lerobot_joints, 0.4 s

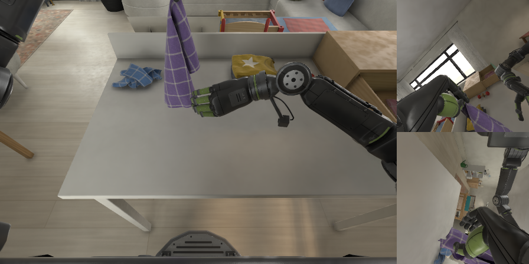R joints 56 44 -57 110 101 -49 -102, 472 -22 1000, 63 53 -56, -64 76 0, 39, tips 15 20 125, 21 74 126, 4 74 126, -13 75 122, -28 77 109. L joints 90 29 -57 63 128 -70 -48, 573 53 1224, 7 -57 -82, -11 81 -57, 0, tips 9 -50 120, 21 -48 125, 3 -61 125, -12 -49 121, -27 -52 110. Torso joints 416. Base. Head 0 54. Camera 97 0 1376, 59 0 -81, 0 -100 0
{"right_j1.pos": 56.5, "right_j2.pos": 43.7, "right_j3.pos": -56.5, "right_j4.pos": 109.9, "right_j5.pos": 101.3, "right_j6.pos": -49.3, "right_j7.pos": -101.8, "right_grip.pos": 41, "right_thumb_x.pos": 15.4, "right_thumb_y.pos": 20.0, "right_thumb_z.pos": 124.8, "right_index_x.pos": 21.0, "right_index_y.pos": 74.5, "right_index_z.pos": 125.9, "right_middle_x.pos": 3.9, "right_middle_y.pos": 74.5, "right_middle_z.pos": 125.6, "right_ring_x.pos": -12.6, "right_ring_y.pos": 75.2, "right_ring_z.pos": 121.7, "right_little_x.pos": -27.7, "right_little_y.pos": 76.6, "right_little_z.pos": 109.3, "left_j1.pos": 90.5, "left_j2.pos": 29.4, "left_j3.pos": -57.1, "left_j4.pos": 62.9, "left_j5.pos": 127.9, "left_j6.pos": -69.8, "left_j7.pos": -48.1, "left_grip.pos": 0, "left_thumb_x.pos": 9.4, "left_thumb_y.pos": -50.1, "left_thumb_z.pos": 119.8, "left_index_x.pos": 21.5, "left_index_y.pos": -48.1, "left_index_z.pos": 124.8, "left_middle_x.pos": 3.4, "left_middle_y.pos": -60.7, "left_middle_z.pos": 124.8, "left_ring_x.pos": -12.1, "left_ring_y.pos": -49.5, "left_ring_z.pos": 121.4, "left_little_x.pos": -27.2, "left_little_y.pos": -51.5, "left_little_z.pos": 109.5, "t1.pos": 416.4, "forward.pos": 0.0, "left.pos": 0.0, "turn_left.pos": 0.0, "pan.pos": 0.0, "tilt.pos": 53.9}

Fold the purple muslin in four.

{"right_j1.pos": 56.6, "right_j2.pos": 38.5, "right_j3.pos": -58.2, "right_j4.pos": 104.5, "right_j5.pos": 99.1, "right_j6.pos": -48.7, "right_j7.pos": -103.2, "right_grip.pos": 41, "right_thumb_x.pos": 15.5, "right_thumb_y.pos": 19.7, "right_thumb_z.pos": 124.8, "right_index_x.pos": 21.0, "right_index_y.pos": 74.5, "right_index_z.pos": 125.9, "right_middle_x.pos": 3.9, "right_middle_y.pos": 74.4, "right_middle_z.pos": 125.6, "right_ring_x.pos": -12.6, "right_ring_y.pos": 75.0, "right_ring_z.pos": 121.7, "right_little_x.pos": -27.7, "right_little_y.pos": 76.5, "right_little_z.pos": 109.3, "left_j1.pos": 90.5, "left_j2.pos": 29.4, "left_j3.pos": -57.1, "left_j4.pos": 62.9, "left_j5.pos": 128.0, "left_j6.pos": -69.8, "left_j7.pos": -48.1, "left_grip.pos": 0, "left_thumb_x.pos": 20.5, "left_thumb_y.pos": -80.3, "left_thumb_z.pos": 99.7, "left_index_x.pos": 18.7, "left_index_y.pos": -25.4, "left_index_z.pos": 111.7, "left_middle_x.pos": 4.5, "left_middle_y.pos": -49.4, "left_middle_z.pos": 119.7, "left_ring_x.pos": -12.1, "left_ring_y.pos": -49.9, "left_ring_z.pos": 121.4, "left_little_x.pos": -27.2, "left_little_y.pos": -51.5, "left_little_z.pos": 109.5, "t1.pos": 416.4, "forward.pos": -0.1, "left.pos": 0.1, "turn_left.pos": 0.0, "pan.pos": 0.0, "tilt.pos": 53.9}
